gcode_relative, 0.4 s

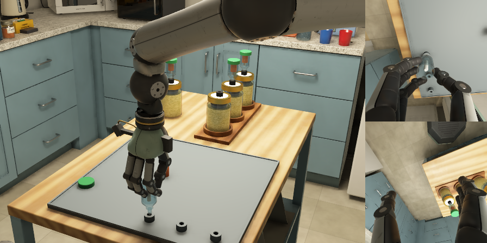R 492 -321 333, 0 0 -100, 0 100 0, 126, tips 0 -75 145, 23 74 147, 0 74 147, -23 74 147. L 443 530 103, 0 0 -100, 11 -99 0, 27, tips 0 22 144, 23 -18 147, 0 -23 146, -23 -3 144. Base. Camera -146 1094 615, 61 -68 -40, -74 -67 1

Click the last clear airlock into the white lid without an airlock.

T1 G91 G1 X-0.1 Y0.3 Z0.1
T2 G91 G1 X14.0 Y-34.3 Z64.7 A0.3 B0.1 C-5.3 S11.1
T2 M100 (thumb) 0.0 -6.0 -2.8
T2 M100 (index) 0.0 3.8 -1.9
T2 M100 (middle) 0.0 3.9 -1.1
T2 M100 (ring) 0.0 3.5 -1.1
